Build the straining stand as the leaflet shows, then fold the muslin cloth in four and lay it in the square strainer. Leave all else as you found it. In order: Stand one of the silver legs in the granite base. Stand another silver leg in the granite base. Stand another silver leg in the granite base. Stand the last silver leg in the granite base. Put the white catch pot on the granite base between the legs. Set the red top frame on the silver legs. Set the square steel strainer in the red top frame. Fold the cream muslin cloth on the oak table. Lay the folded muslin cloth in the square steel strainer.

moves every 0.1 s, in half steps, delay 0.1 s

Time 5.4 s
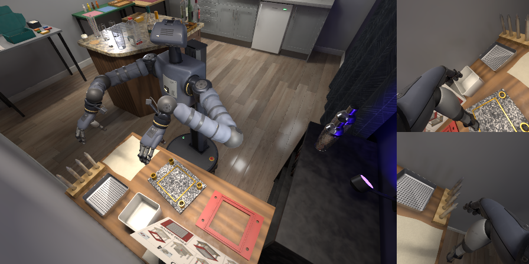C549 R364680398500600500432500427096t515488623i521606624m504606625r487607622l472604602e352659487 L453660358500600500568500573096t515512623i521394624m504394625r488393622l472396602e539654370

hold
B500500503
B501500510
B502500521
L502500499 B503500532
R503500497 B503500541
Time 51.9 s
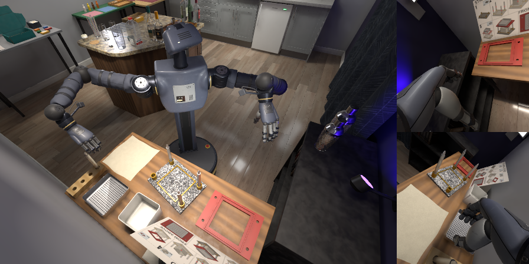C549 R369680381501600500588499452036t515521624i521572626m504572625r487573622l473574610e343633468 L574660385500600500481500598096t515512623i521394624m504394625r487393622l472396602e614654461

R432514493
R461518496500504500500
R483516498
R494508499
R500502500
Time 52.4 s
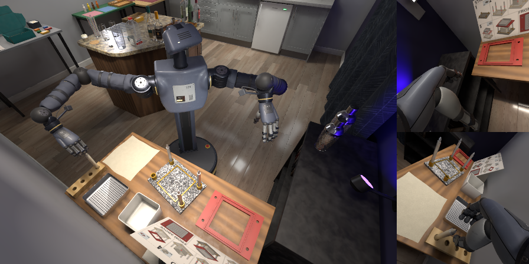C549 R353684379501600500585499448036t515521624i521572626m504572625r487573622l473574610e343634466 L574660385500600500481500598096t515512623i521394624m504394625r488393622l472396602e614654461

hold
hold
R500512500501500502500
R500526500
R502542499500500503500
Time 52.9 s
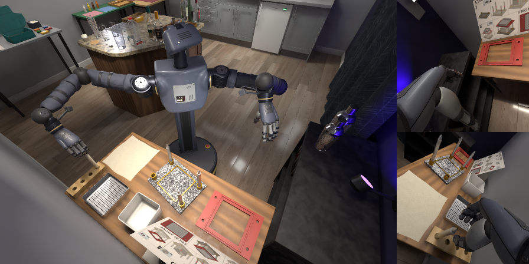C549 R353687379500600500585500448036t515521624i521572626m504572625r487573622l473574610e343634466 L574660385500600500481500598096t515512623i521394624m504394625r488393622l472396602e614654461

R502550499
R500550500500500500500
R500544500
R500532500
R500520500
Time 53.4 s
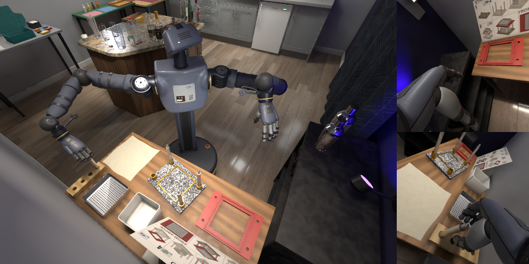C549 R353699379500600500585500448036t515521624i521572626m504572625r487573622l473574610e343635465 L574660385500600500481500598096t515512623i521394624m504394625r488393622l472396602e614654461

hold
R498502501
hold
R500500500
Rt500505500i500495500m500496500r500496500l500497500
Rt500506500i500494500r500495500l500496500
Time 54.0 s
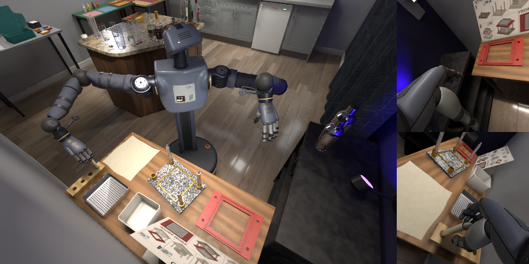C549 R353700379499600500585501448036t515521624i521572626m504572625r487573622l473574610e343635465 L574660385500600500481500598096t515512623i521394624m504394625r488393622l472396602e614654461

Rt500506500i500494500m500496500r500495500
Rt500505500i500494500m500496500r500495500l500496500
Rt500505500i500494500m500496500r500495500l500496500
Rt500504500i500494500m500496500r500495500l500495500
Rt500504500i500494500m500496500r500495500l500495500
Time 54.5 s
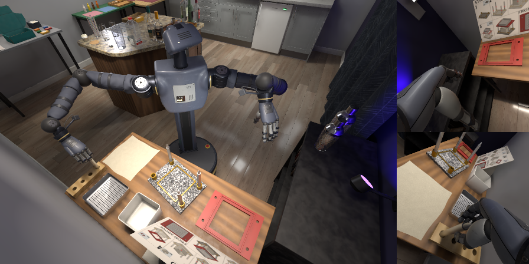C549 R353700379499600500585501448020t515529625i521563626m504566625r487565622l473569610e343635465 L574660385500600500481500598096t515512623i521394624m504394625r488393622l472396602e614654461

Rt500505500i500494500m500496500r500495500l500494500
Rt500500499i500498500m500496501r500495500l500494500
Rt500500499m500496500r500495500l500494500
Rm500495500r500495500l500494500
Rm500494500r500495500l500494500
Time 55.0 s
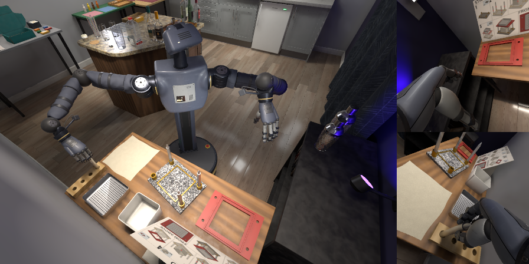C549 R353700379499600500585501448014t515531624i521559626m504560626r487558622l472560610e343635465 L574660385500600500481500598096t515512623i521394624m504394625r488393622l472396602e614654461

Ri500497499m499500500r500496500
Rt500506499i499495499m500500499
Rt500509498i499494498
Rt501507499i500496499
Ri500495499m500497499r500499500l500499500
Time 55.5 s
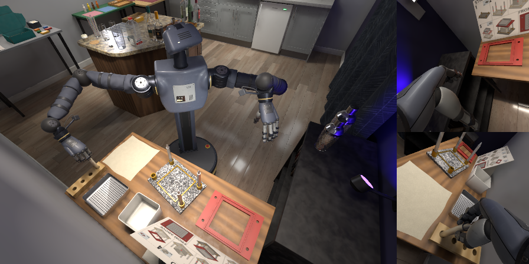C549 R353700379499600500585501448012t515531624i521557626m504558625r487552622l472554610e343636465 L574660385500600500481500598096t515512623i521394624m504394625r488393622l472396602e614654461

hold
R500498500
R500484500
R500468500
R503450500
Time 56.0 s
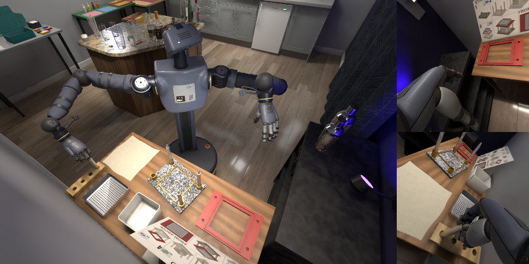C549 R353699379499600500585501448011t515531625i521556626m504558625r487551622l472553610e343635465 L574660385500600500481500598096t515512623i521394624m504394625r487393622l472396602e614654461

R510442500t500508498m500499499
R530454496500496500500i499495498
R552474491500494500500t500509497m500498499
R575488485500490500500i499494497
R594492482500488500500
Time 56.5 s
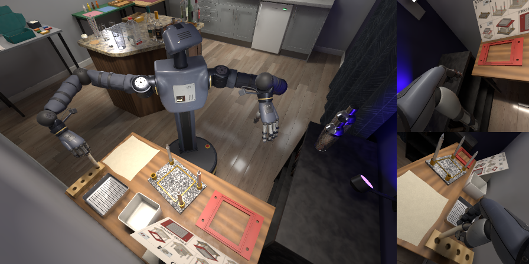C549 R359688378499600500586501450011t514532624i521557626m504558625r487551622l472553610e343634465 L574660385500600500481500598096t515512623i521394624m504394625r488393622l472396602e614654461

R606492481502488499500t501508498
R607492479500488500500i500494498
R607494479500488500500
R606494481499488498500
R606492481499488498500
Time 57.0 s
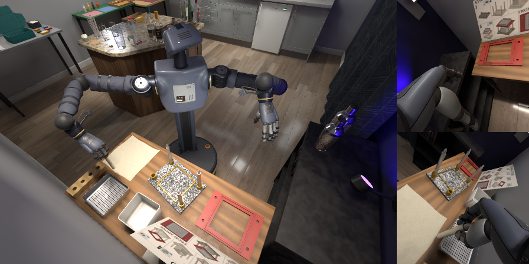C549 R386686373499600500591501459011t514532624i521557626m504558625r487551622l472553610e342638455 L574660385500600500481500598096t515512623i521394624m504394625r487393622l472396602e614654461

R606492481499488498500
R606492481500488500500
R606492481500488500500
R607492479499488498500
R606492481499488498500
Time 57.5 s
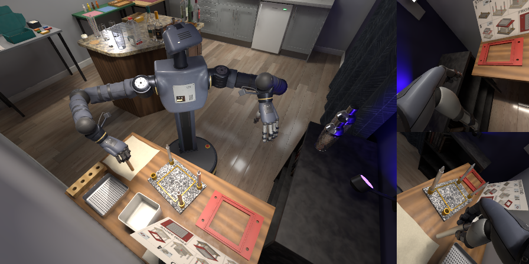C549 R417684367499600500596501471011t514532624i521557626m504558625r487551622l472553610e347653429 L574660385500600500481500598096t515512623i521394624m504394625r487393622l472396602e614654461

R597492483500488500500
R584496486500490500500e546522424
R558508489500494500500e530516455
R532518495499496498500e516512479
R513524500
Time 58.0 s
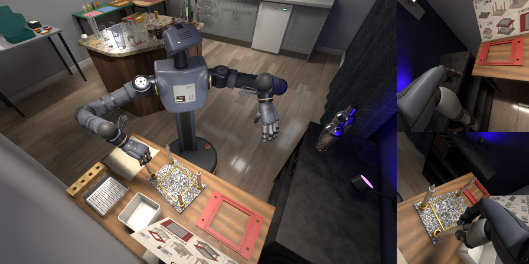C549 R438684363499600500598501479011t514532624i521557626m504558625r487551622l472553610e357660413 L574660385500600500481500598096t515512623i521394624m504394625r488393622l472396602e614654461

R503522500
R500514500
hold
hold
hold
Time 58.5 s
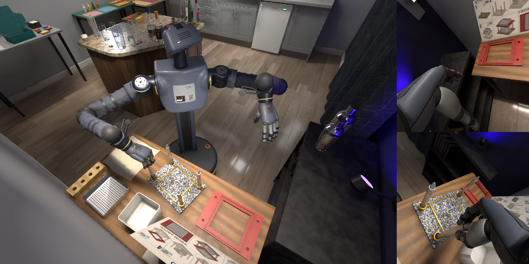C549 R439688363500600500598500480011t514532624i521557626m504558625r487551622l472553610e357661413 L574660385500600500481500598096t515512623i521394624m504394625r488393622l472396602e614654461

R501504504
R501510507
R501512504
R500512500
hold
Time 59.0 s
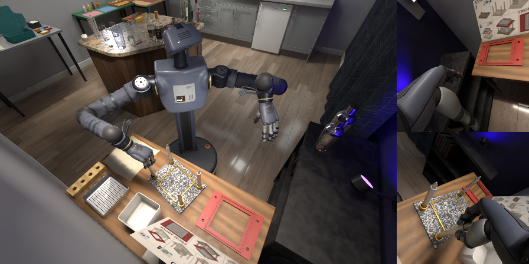C549 R439690364500600500598500480011t514532624i521557626m504558625r487551622l472553610e356661414 L574660385500600500481500598096t515512623i521394624m504394625r488393622l472396602e614654461

R498502501
hold
hold
R498506501
R498516501
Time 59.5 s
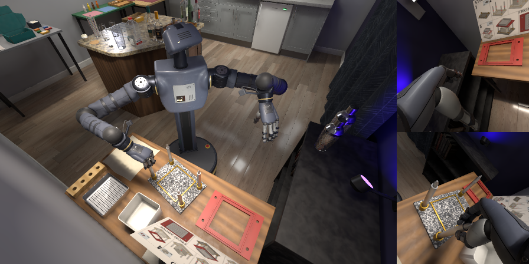C549 R439691364500600500598500480011t514532624i521557626m504558625r487551622l472553610e356661415 L574660385500600500481500598096t515512623i521394624m504394625r487393622l472396602e614654461

R497522503
R495524504t502509498
R498520504
R500514503
hold
